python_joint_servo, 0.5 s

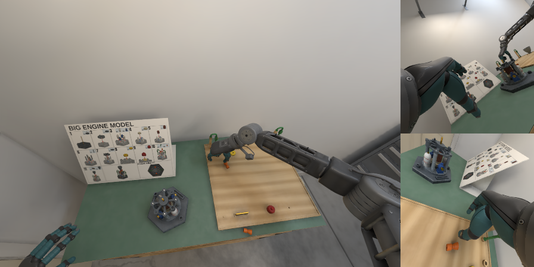R joints 67 43 -81 84 100 -54 -46, 568 -134 86, -1 0 -100, 22 97 0, 33, tips 15 13 124, 15 80 126, 6 44 74, -10 40 66. L joints 93 132 -137 126 11 40 38, 299 376 150, 64 -42 -64, -55 34 -76, 96, tips 15 12 123, 21 -106 124, 4 -106 125, -13 -107 122. Torso joints 503. Base. Camera 235 -9 721, 62 -8 -78, -12 -99 0
right.servo_j([1.166, 0.745, -1.406, 1.466, 1.752, -0.936, -0.810])
right.gripper.move(0.033)
right.move_thumb(0.015, 0.013, 0.124)
right.move_index(0.015, 0.080, 0.126)
right.move_middle(0.006, 0.044, 0.074)
right.move_ring(-0.010, 0.040, 0.066)
left.servo_j([1.617, 2.297, -2.393, 2.196, 0.200, 0.703, 0.663])
left.gripper.move(0.096)
left.move_thumb(0.015, 0.012, 0.123)
left.move_index(0.021, -0.106, 0.124)
left.move_middle(0.004, -0.106, 0.125)
left.move_ring(-0.013, -0.107, 0.122)
torso.move(0.503)
base.move(0.000, 0.000, 0.000)

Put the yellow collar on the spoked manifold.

right.servo_j([1.123, 0.651, -1.310, 1.015, 1.902, -1.094, -1.259])
right.gripper.move(0.034)
right.move_thumb(0.015, 0.014, 0.124)
right.move_ring(-0.010, 0.041, 0.065)
left.servo_j([1.618, 2.297, -2.394, 2.195, 0.200, 0.704, 0.663])
